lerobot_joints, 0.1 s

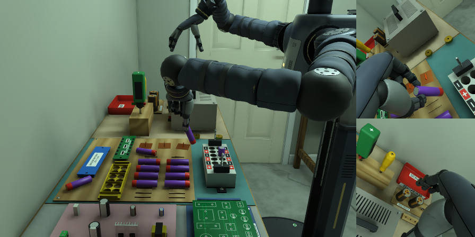R joints 100 47 -71 121 -106 98 -110, 484 -155 287, 0 0 -100, 100 0 0, 96, tips 15 -12 123, 21 106 124, 4 106 125, -13 107 122, -28 104 102. L joints 73 65 -73 100 121 -72 -62, 468 243 116, -3 -9 -100, 1 100 -9, 6, tips 15 -31 124, 16 -60 125, 6 -44 66, -10 -42 59, -21 -40 54. Torso joints 688. Base. Camera 443 1026 430, 6 -93 -35, -100 -6 1
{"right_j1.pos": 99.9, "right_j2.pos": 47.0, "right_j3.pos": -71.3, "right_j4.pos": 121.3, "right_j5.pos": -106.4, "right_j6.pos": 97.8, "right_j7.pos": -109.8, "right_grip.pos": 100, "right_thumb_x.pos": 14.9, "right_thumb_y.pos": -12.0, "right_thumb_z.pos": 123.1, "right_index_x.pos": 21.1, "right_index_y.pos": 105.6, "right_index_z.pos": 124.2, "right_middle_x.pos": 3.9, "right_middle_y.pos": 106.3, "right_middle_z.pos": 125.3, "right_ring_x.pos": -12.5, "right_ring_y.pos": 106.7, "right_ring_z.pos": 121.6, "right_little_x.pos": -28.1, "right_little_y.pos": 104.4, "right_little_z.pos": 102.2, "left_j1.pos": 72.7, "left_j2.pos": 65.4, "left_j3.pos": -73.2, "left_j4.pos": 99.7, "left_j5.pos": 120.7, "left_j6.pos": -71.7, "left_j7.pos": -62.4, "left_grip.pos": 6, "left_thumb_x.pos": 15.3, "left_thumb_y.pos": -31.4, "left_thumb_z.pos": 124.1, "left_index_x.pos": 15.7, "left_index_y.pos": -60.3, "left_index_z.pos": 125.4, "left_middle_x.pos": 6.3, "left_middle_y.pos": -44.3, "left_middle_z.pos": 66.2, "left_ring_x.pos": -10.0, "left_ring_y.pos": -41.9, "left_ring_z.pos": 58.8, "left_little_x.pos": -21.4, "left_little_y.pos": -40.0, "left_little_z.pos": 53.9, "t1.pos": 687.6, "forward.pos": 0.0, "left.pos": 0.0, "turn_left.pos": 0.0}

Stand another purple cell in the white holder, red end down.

{"right_j1.pos": 99.9, "right_j2.pos": 47.0, "right_j3.pos": -71.3, "right_j4.pos": 121.4, "right_j5.pos": -106.4, "right_j6.pos": 97.9, "right_j7.pos": -109.8, "right_grip.pos": 100, "right_thumb_x.pos": 14.9, "right_thumb_y.pos": -12.0, "right_thumb_z.pos": 123.1, "right_index_x.pos": 21.1, "right_index_y.pos": 105.6, "right_index_z.pos": 124.3, "right_middle_x.pos": 3.9, "right_middle_y.pos": 106.3, "right_middle_z.pos": 125.3, "right_ring_x.pos": -12.6, "right_ring_y.pos": 106.7, "right_ring_z.pos": 121.6, "right_little_x.pos": -28.2, "right_little_y.pos": 104.3, "right_little_z.pos": 102.2, "left_j1.pos": 69.1, "left_j2.pos": 74.0, "left_j3.pos": -70.2, "left_j4.pos": 109.9, "left_j5.pos": 123.5, "left_j6.pos": -66.2, "left_j7.pos": -68.9, "left_grip.pos": 0, "left_thumb_x.pos": 16.0, "left_thumb_y.pos": -38.2, "left_thumb_z.pos": 122.3, "left_index_x.pos": 16.5, "left_index_y.pos": -54.1, "left_index_z.pos": 123.5, "left_middle_x.pos": 6.3, "left_middle_y.pos": -44.4, "left_middle_z.pos": 65.4, "left_ring_x.pos": -9.9, "left_ring_y.pos": -41.5, "left_ring_z.pos": 58.9, "left_little_x.pos": -21.4, "left_little_y.pos": -41.0, "left_little_z.pos": 53.0, "t1.pos": 687.6, "forward.pos": 0.0, "left.pos": 0.0, "turn_left.pos": 0.0}
